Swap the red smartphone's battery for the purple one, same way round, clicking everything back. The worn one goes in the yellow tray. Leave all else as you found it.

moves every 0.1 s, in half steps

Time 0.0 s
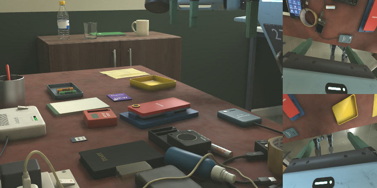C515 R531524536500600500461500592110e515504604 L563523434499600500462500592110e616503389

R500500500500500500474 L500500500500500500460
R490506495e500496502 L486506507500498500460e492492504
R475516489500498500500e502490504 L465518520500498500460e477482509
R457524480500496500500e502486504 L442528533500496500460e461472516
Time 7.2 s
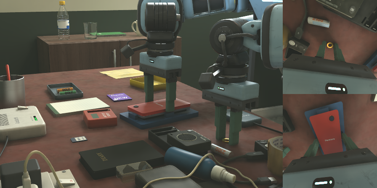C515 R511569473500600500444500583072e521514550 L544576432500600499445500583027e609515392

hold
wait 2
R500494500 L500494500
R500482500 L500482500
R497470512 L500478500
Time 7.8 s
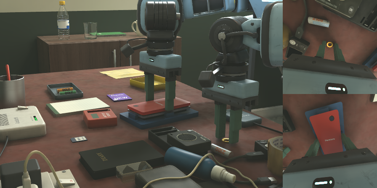C515 R511567473500600500444500583071e520513550 L543574432500600499445500584027e609515392

R494472532 L500484500
R489482553 L500492500
R486490573 L500492500
R485498585 L500490500
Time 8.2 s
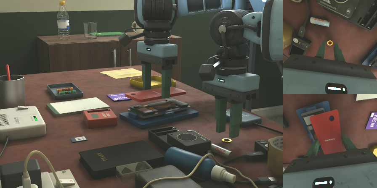C515 R509563484500600500444500583071e516511561 L544571432500600499445500583027e609514392

R485506589500502498500 L500490500
R485516583 L500490500
R486522571 L500490500
R491528554 L500492500
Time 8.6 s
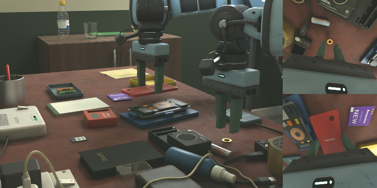C515 R505566502500600499445501583071e514513579 L544569432500600499445500584027e609513392

R494528532 L500496500
R497520514 L500498500
R500510504
hold
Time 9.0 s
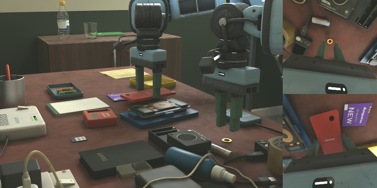C515 R504570506500600500445500583071e514515583 L544568432500600499445500583027e609512392

hold
hold
R500516500
R500530500502500502500
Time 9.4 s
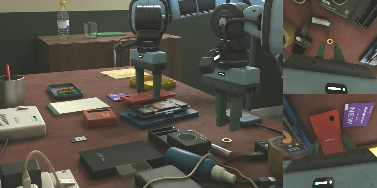C515 R504573506500600500445500583071e514516583 L544568432500600499445500584027e609512392

R500526500
R498514500500500500514
R500506500500500500508
hold
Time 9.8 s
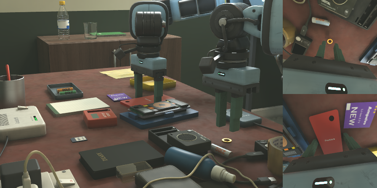C515 R504576506499600501445499583085e514518583 L544568432500600499445500584027e609512392

hold
hold
hold
R500498500 L498498504500500500540
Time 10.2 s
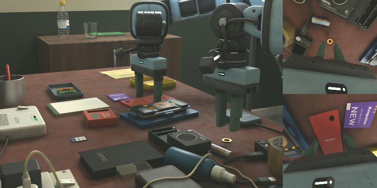C515 R504576506499600501445499583079e514518583 L544568433500600499445500583027e609512392

R500488500 L491486522500500500540
R500476500500500500486 L480474543500500500540e463486518
R498468502 L468474568500500500532e444488531
R492466502 L461482586e429494544
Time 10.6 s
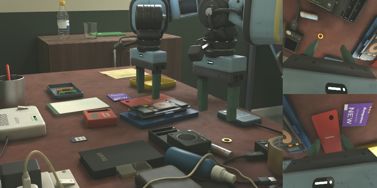C515 R504570507499600501445499583065e514516583 L538564444500600499445500584077e601511396

R482462503 L459490598e425498554
R472462506 L459494598e427500560
R460468508498500500500 L457498598e430502566
R455478510 L459502596502500500500e436504569
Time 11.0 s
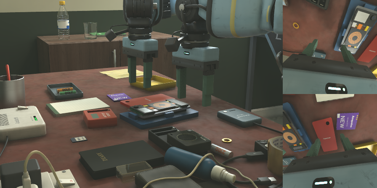C515 R497563508500600500445500583065e513512583 L529563465500600500445501584077e585511409

R453490509 L461506588e446502565
R460500508500498500500 L468508576
R472506504 L475512557500500502500
R482508503 L484514535
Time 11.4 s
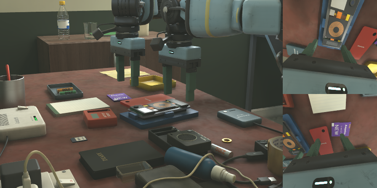C515 R489563509500600500444500583065e513511583 L522565480500600500445500583077e575512423

R492508502 L493510516
hold
L500500500
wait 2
L500508500
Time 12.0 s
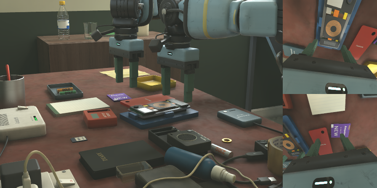C515 R489564509500600500444500583065e513511583 L522566481500600500445500583077e574512424

L500518500
L500516500
L500510500
hold
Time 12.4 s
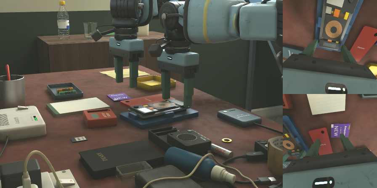C515 R489564509500600500444500583065e513511583 L522569481500600500445500583077e574514424

hold
L500500500500500500482
hold
hold
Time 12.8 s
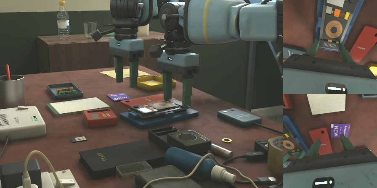C515 R489564509500600500444500583065e513511583 L522569481500600500445500583065e574514424

hold
R502498498 L500498500
R511494483 L500486500
R524490463 L502474496
R537490444 L515472479
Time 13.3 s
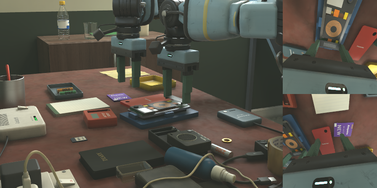C515 R492562506500600500444500583065e513511580 L522566481500600500445500583065e574513424

R544492434 L530478456
R546496428 L548486434
R546500428 L560494419e562492421
R546502430 L565502413e572492420
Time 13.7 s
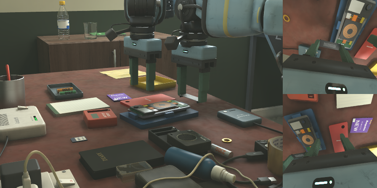C515 R502561490500600500444500583065e515511567 L532563468499600500445500583065e584511411

R546504432 L563510413
R542510436 L558520421
R535516446 L548524434
R524518463 L532528456
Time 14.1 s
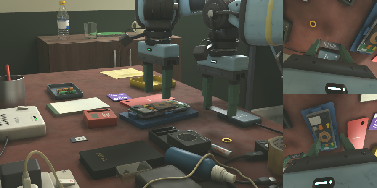C515 R511563477500600500444500583065e519512554 L544566451500600500445500583065e600513397

R513518481 L517526477
R504512492 L507518490
hold
L500500500
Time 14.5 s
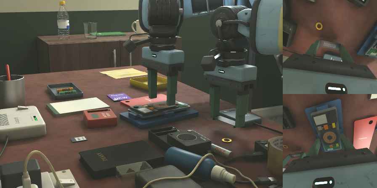C515 R512566474500600500444500583065e520513551 L547570448500600500445500583065e603514395

hold
L500502500
R500508500 L500516500500500498500
R502514500 L502530500502500496500
R502514500 L500526502
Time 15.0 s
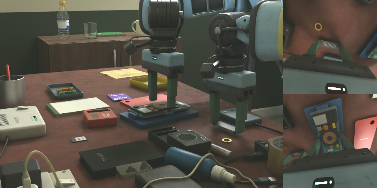C515 R513568474500600500444500583065e520514551 L547574448502600501445500583065e603516396

R500508500 L500514500
R500504500 L500504500
hold
R500500498500500500482 L500500500500500500514
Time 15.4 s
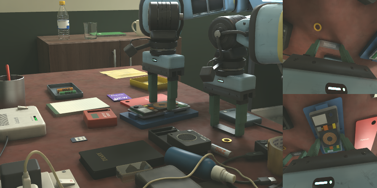C515 R513569474500600500444500583064e520514551 L547575448502600501445500583065e603517396

L500500500500500500508
hold
hold
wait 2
R500486500 L500488500
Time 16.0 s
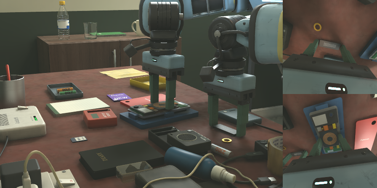C515 R513569474500600500444500583053e520514551 L547575448502600501445500583073e603517396

R502474504 L498474502500500500504
R509474523 L484462507e482476507
R520480543e482484543 L463458514
R528486566e478490565 L437464525
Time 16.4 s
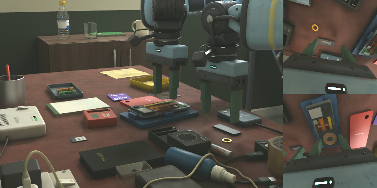C515 R516563480499600500444500583053e518511556 L541567450501600501445500583077e599513397

R536492580500502498500 L416472534
R539500588 L406480539498500502500
R541504588 L404488539
R541510586 L404494539
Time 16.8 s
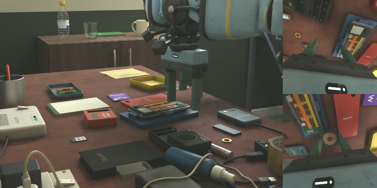C515 R524563500499600499445500583053e514512574 L521563458501600500445501583077e584511410

R539516584 L406498537
R536522578 L412504535
R530528566 L422510530500500504500
R520530543 L445514521
